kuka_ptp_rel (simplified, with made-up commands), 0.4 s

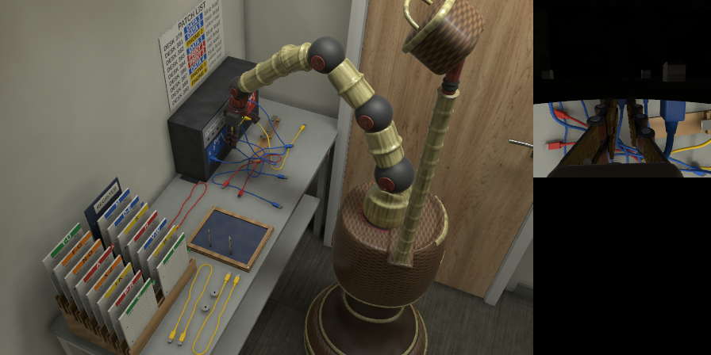R joints 22 27 14 92 2 37 -13, 648 -242 913, 17 -4 -99, -18 -98 1, 13. Torso joints 167. Camera 165 1292 2308, 16 -69 -71, -98 -22 0

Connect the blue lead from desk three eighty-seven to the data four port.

PTP_REL {A1 0.04, A2 -0.35, A3 -0.13, A4 0.20, A5 -0.13, A6 0.89, A7 0.17}
GRIP(0.0)
